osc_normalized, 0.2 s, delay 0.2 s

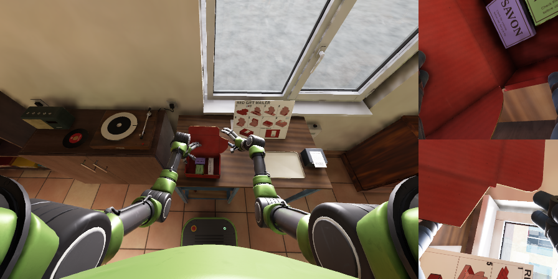R 639 -111 202, 66 66 -35, 24 25 94, 95, tips 0 -57 145, 12 55 147, -12 55 147. L 563 110 122, 38 -31 -87, -66 57 -49, 126, tips 0 76 144, 12 -74 147, -12 -74 147. Base. Head 0 58. Camera 102 -2 1032, 53 0 -85, 0 -100 0

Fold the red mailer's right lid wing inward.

[-0.068, 0.146, 0.036, 0.000, 0.000, 0.000, -0.51, 0.000, 0.000, 0.000, 0.000, 0.000, 0.000, 0.000, 0.000, 0.000, -0.002, -0.001, 0.001, 0.000, 0.000, 0.000, -1.00, 0.000, 0.000, 0.000, 0.000, 0.000, 0.000, 0.000, 0.000, 0.000, 0.000, 0.000, 0.000, 0.000, 0.000]
